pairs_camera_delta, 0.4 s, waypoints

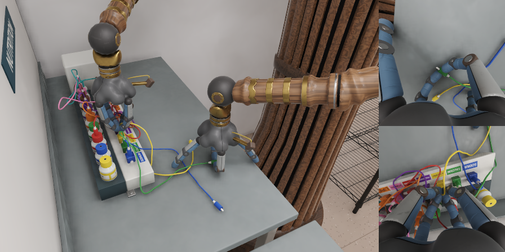R -225 -2 932, -1 81 59, -57 48 -67, 0, tips 0 -11 179, 10 0 179, 0 9 179, -9 0 178. L 87 125 960, -1 78 63, 10 63 -77, 6, tips 0 13 161, 134 0 166, 1 -13 161, -134 0 166. Base. Camera 1562, 1 -78 -63

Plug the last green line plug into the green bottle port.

R: position x=+2 y=+10 z=+9 rotation rx=+0.1 ry=+0.3 rz=-0.4 grip=-1 thumb thumb_x=+0 thumb_y=+19 thumb_z=-12 index index_x=-29 index_y=+0 index_z=-21 middle middle_x=+1 middle_y=-29 middle_z=-21 ring ring_x=+27 ring_y=+0 ring_z=-19 | L: position x=+0 y=+1 z=+1 rotation rx=+0.0 ry=+0.2 rz=-0.2 grip=-6 thumb thumb_x=+0 thumb_y=-17 thumb_z=-14 index index_x=-8 index_y=+0 index_z=+5 middle middle_x=-1 middle_y=+26 middle_z=-24 ring ring_x=+8 ring_y=+1 ring_z=+5 | base forward=+0 left=+0 turn_left=+0.0
